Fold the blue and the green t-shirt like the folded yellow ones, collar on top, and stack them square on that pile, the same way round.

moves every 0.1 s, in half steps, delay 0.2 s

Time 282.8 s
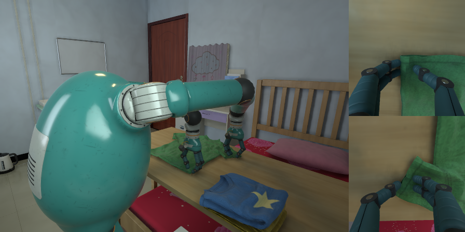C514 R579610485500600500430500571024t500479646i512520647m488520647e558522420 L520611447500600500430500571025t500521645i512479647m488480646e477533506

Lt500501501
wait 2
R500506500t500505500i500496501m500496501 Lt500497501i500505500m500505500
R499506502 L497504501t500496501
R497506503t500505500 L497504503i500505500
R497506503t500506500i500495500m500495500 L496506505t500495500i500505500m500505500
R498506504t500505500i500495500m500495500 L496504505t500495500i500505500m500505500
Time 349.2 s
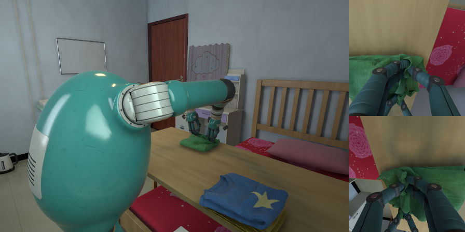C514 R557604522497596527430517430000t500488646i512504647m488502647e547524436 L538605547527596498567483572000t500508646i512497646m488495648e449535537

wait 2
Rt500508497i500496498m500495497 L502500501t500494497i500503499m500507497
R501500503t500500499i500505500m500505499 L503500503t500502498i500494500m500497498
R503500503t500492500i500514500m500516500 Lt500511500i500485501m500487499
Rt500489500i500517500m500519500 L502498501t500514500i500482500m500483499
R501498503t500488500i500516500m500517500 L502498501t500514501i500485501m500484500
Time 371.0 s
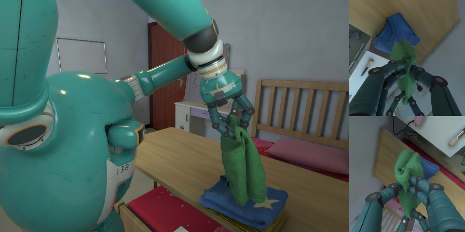C514 R538538362543589513410540519005t500485646i512508647m488507647e471471295 L541538392536589473591460489003t500513646i512491646m488494647e522495482

hold
hold
hold
hold
hold
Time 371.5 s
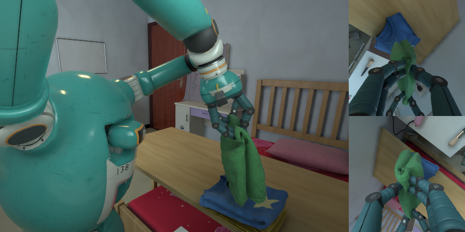C514 R537538362543589513410540519005t500485646i512508647m488507647e471471295 L541538392536589473591460489003t500513646i512491646m488494647e522495482

hold
hold
hold
hold
R498500504501504503500 L503500503501504503500
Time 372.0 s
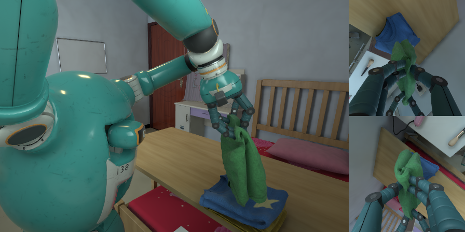C514 R537538362543589513410540519005t500485646i512508647m488507647e471471295 L541538392536589473591460489003t500513646i512491646m488494647e522495482

R497502507501506503500 L505500504501508503500
R496502509501508503500 L506502507500508504500
R496500509502508505500 L508502507502508505500
R495500511502508505500 L507502509502510505500
R495502511502510505500 L507502509502510505500
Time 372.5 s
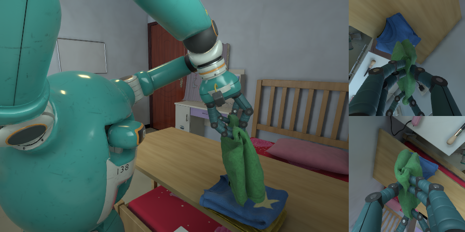C514 R537538364542590512411538523005t500485646i512508647m488507647e472471296 L541539393533590472591462485003t500513646i512491646m488494647e522496484

R495502513502510505500 L509500510502510505500
R494502515501510507500 L508500512502512505500
R494502515503510508500 L508502512501514507500
R496502516504512506500 L508504512503514508500
R496504516502512505500 L508504512503512508500
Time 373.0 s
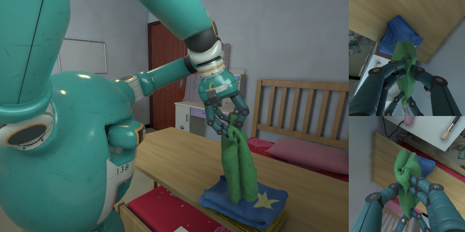C514 R535538367537592510411533532005t500485646i512508647m488507647e474470300 L543539395526592471591467475003t500513646i512491646m488494647e522498486

R494504519501512507500 L507502514501512507500
R494502521503512508500 L507502514502514505500
R494502521503512508500e506492522 L507504514504514506500
R494504521503514508500 L509504515503514508500
R494504521503514508500 L508504516503516508500
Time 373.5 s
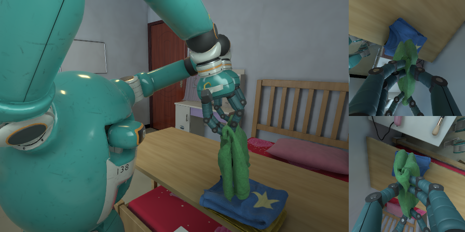C514 R534539372532594508413526542005t500486646i512508647m488507647e476469305 L545540399515594471589474463003t500513646i512491646m488494647e522500488

R495504522505512509500 L510504517505514509500m500510495
R496504524507510509500 L508504516507512509500
R496504524507510509500 L508504518509512510500
R496504524507510509500 L509504521509512510500
R498504527509508510500 L507504520507512509500
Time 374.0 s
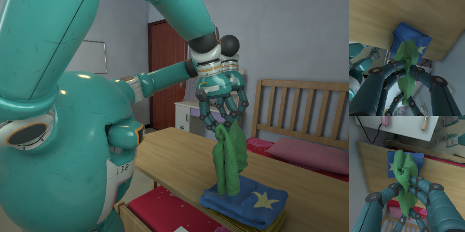C514 R532540378525596509417517553005t500486646i512508647m488507647e479468310 L547541403504596473585483450003t500513646i512491646m488494647e522503488

R499504528509508510500 L506504522507512509500
R497504529507510509500e511502520 L506504522507512509500e502498496
R497504529507510509500e509500521 L504506521507512509500
R495504528507508509500 L502504522507510509500
R494506526507508509500 L501506520509510510500
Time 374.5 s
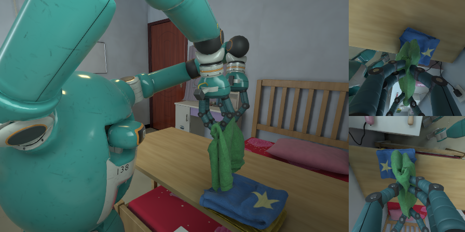C514 R531542386517598514421505561004t500486646i512508647m488507647e483470315 L549542409492598480580494440003t500513646i512491646m488494647e523503487

R492506525507508509500 L499506519507512509500
R490506524508508507500 L497506518507510509500
R489506521508506507500 L494506519508508507500
R487506521507504509500 L491506516508506507500
R487506521509504510500 L491506518510504508500
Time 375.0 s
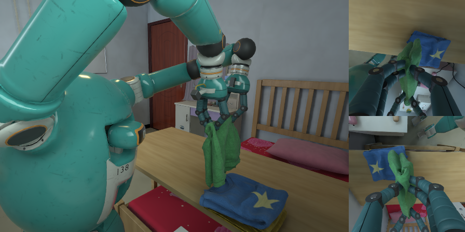C514 R529543393510598519426495567004t500486646i512508647m488507647e486472318 L549544415482598488573506432003t500513646i512491646m488494647e524504486

R486508523510502508500 L488508519510504508500
R487508521508500507500 L487508516508504507500
R485508520508500507500e505504504 L486508518508504507500
R486508518508502507500 L488508519508504507500
R488508514507502505500 L489508517506502507500
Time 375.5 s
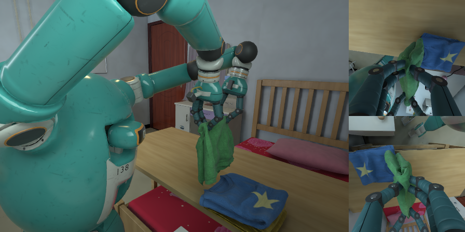C514 R525545399503596526428484568004t500486646i512508647m488507647e489475319 L545546420474597497569516430003t500512646i512491646m488494647e524505486

R493506508 L493506508
R497500503
hold
L500500500
hold
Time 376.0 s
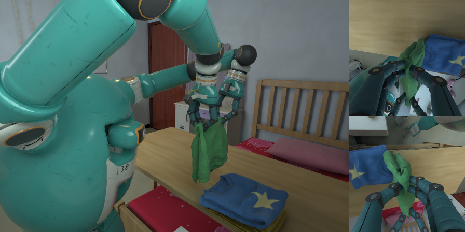C514 R522547402499595530430478568004t500486646i512508647m488507647e489475319 L543547423470595501567522429003t500512646i512491646m488494647e524506487

hold
hold
hold
hold
hold
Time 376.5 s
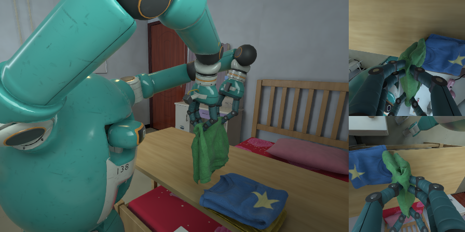C514 R522546402499595530430478568004t500486646i512508647m488507647e489475319 L543547423470595501567522429003t500512646i512491646m488494647e524506487

hold
hold
hold
R497508503499500502500 L499508502
R496518505501500503500 L497516503501502503500
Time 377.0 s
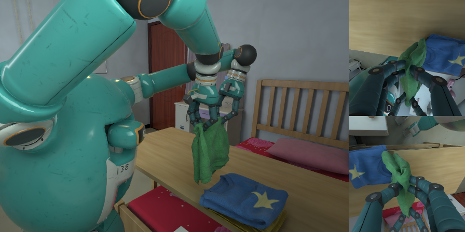C514 R522546402499595530430478568004t500486646i512508647m488507647e489475319 L543547423470595501567522429003t500512646i512491646m488494647e524506487

R496522505 L497522503
R497522503 L497522501
R497520503502500501500 L499520502502500501500
R497518501501500503500 L500518500
R501518498 L503518497
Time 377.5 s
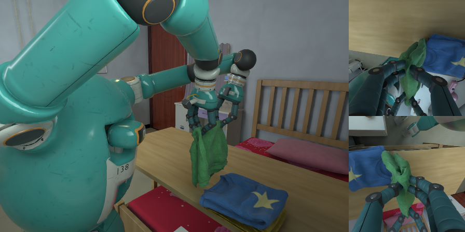C514 R521551403498595531430477568004t500486646i512508647m488507647e491477320 L542552424469595502566523429003t500512646i512491646m488494647e524508488

R505516493 L506516496
R511514489 L510514491e506500490
R515512485e503508493 L515512485
R520512478e502508490 L520510478500498500500
R522508477e501508487 L523508475
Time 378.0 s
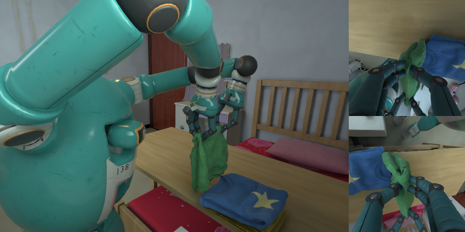C514 R522555402497595531430476568004t500486646i512508647m488507647e493480319 L544556423468595503566524429003t500512646i512491646m488494647e525509486

R523514475e504514484 L523516475
R525512476e502512484 L522512477
R522512477 L522510477500498500500
R520512478 L520512478
R519512480499500497500 L519514480499498497500
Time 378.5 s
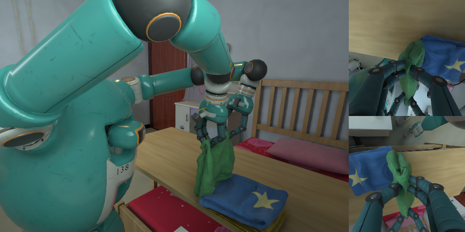C514 R528559396497595531430476568004t500486646i512508647m488507647e493483316 L550559416468595502567524430003t500512646i512491646m488494647e529511479

R519514480 L521514480
R519514480498500499500 L519514480499498497500
R519514480498500499500 L519514480
R519514480 L518514482498498499500
R516514481498500499500e502506496 L518512482496498498500
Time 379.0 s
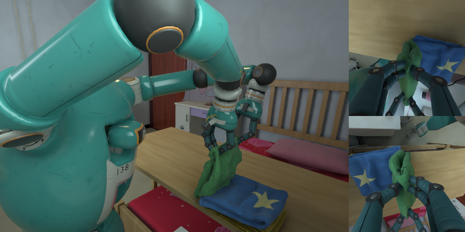C514 R534562390498595531430477568004t500486646i512508647m488507647e495487313 L555563411469595501568523431003t500512646i512491646m488493647e531514472

R516514481e501504498 L518512482
R518512483499502497500 L518512483499498497500
R516512483 L516514483
R516512483498500499500 L516512483
R516512483 L515510485498496499500
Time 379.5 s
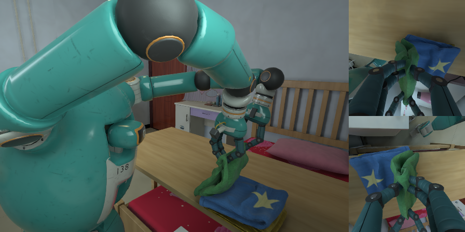C514 R539566385499596529430479568004t500486646i512508647m488507647e495489311 L560567405471596499570521432003t500512646i512491646m488493647e533516466

R515510485498500499500 L514510486
R514508486 L514510486499496497500
R512510487 L514510486
R512510487499500497500 L512508487500498500500
R511508489 L509508489500498500500
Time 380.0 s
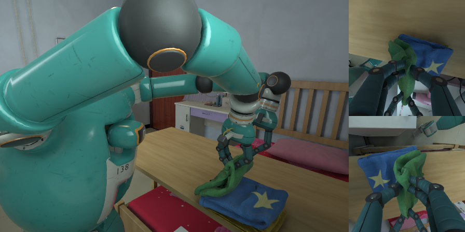C514 R543569381500596528430480568004t500486646i512508647m488507647e496492310 L564569401471596498572520433003t500512646i512491646m488493647e534518461

L507504494
R501500498
hold
hold
hold
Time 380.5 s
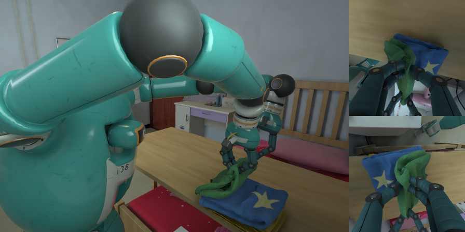C514 R545570379501596528430481568004t500486646i512508647m488507647e496494309 L567571399472596497573519434003t500512646i512491646m488493647e534519458

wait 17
R504504495 L503504497
R507508492 L507506492498498499500
R511510489498500499500 L511510489
R511510489 L513510488499498497500
R512512487498500499500 L513512488499496497500
R512514487e502502501 L512512487
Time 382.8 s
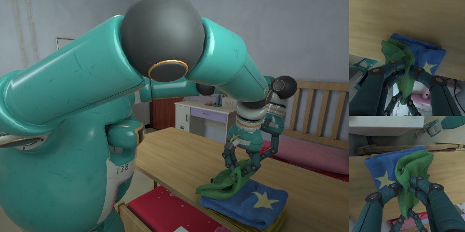C514 R547572377502596527430482569004t500486646i512508647m488507647e497495309 L568572398472596496574519435003t500512646i512491646m488493647e535520456

R512516487499502497500 L513514488499496497500e502502486
R512516487 L514516486497496497500
R512514486497500497500 L514512486497496497500
R512520486495500496500 L512520487497496497500
R513518488 L512520487495496496500
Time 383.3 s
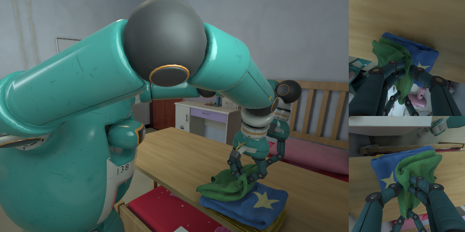C514 R551576373503596526430484569004t500486646i512508647m488507647e497496309 L572576394475597493576516437003t500512646i512491646m488493647e535521452

R512518487495500496500 L513518488496498494500
R510520487495502496500 L513520488498498495500
R509520489495502496500 L511520489497496497500
R510520491497500497500 L508520490495496496500
R509518493497500497500 L507518492496496494500
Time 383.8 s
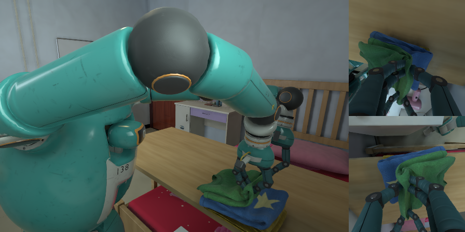C514 R554581370507597522430489570004t500486646i512508647m488507647e498498309 L576582390479597490579511439003t500512646i512491646m488493647e535524450

R506518491497500497500 L507518494
R505518493497500497500 L507518494497498497500
R505516493496500498500 L505516493497498497500
R504514495496502498500 L504512495
L503508497
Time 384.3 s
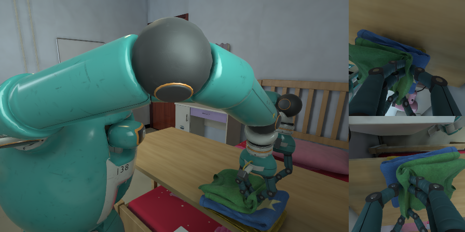C514 R556586368510598519429493570004t500486646i512508647m488507647e499501310 L578587388483598487581506441003t500512646i512491646m488493647e535527450

hold
hold
R500500500 L499498502500498500500
hold
L500500500
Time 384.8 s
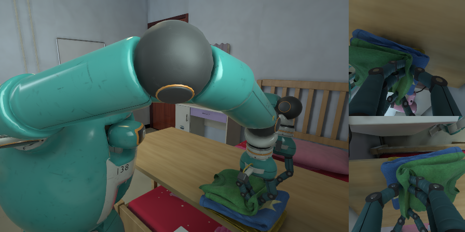C514 R557588367511598518430494571004t500486646i512508647m488507647e500501310 L578589388483598486581506442003t500512646i512491646m488493647e535528449

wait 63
R501502498 L503502499498500499500
R503504499499500497500 L505502498499500497500
R503504497 L506504496499500497500
R503504499497498497500 L506504496497500497500
R503504497 L506504496
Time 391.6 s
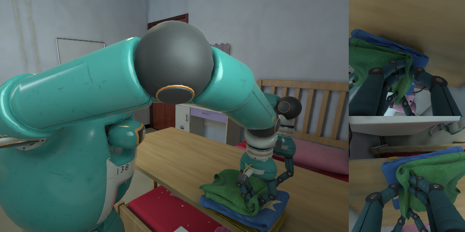C514 R557588367512598518430495571004t500486646i512508647m488507647e500501310 L579589387484598486581504442003t500512646i512491646m488493647e535528450

R503504499497500497500 L508504497499500497500
R503504497e501492509 L507504494497500497500
R505504498499500497500 L506504496
R504504500499500497500 L505504498499500497500
R503506499498500499500 L506504496499500497500
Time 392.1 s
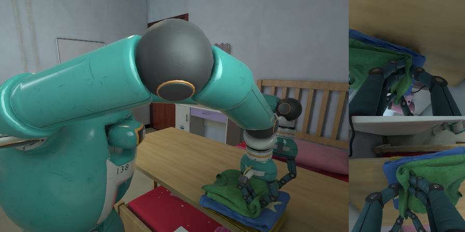C514 R558589367514598516429499571004t500486646i512508647m488506647e500501312 L580590386487598483581501442003t500512646i512491646m488493647e535529449

R501502498498500499500 L503502497
hold
hold
hold
hold
hold
